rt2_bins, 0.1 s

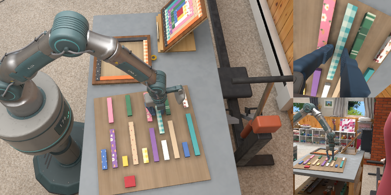R 618 96 22, 7 2 -100, 94 33 7, 25. Base. Camera 693 -458 1163, -12 47 -88, 98 18 -4

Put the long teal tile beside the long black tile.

0 128 128 128 128 128 128 212 128 128 128
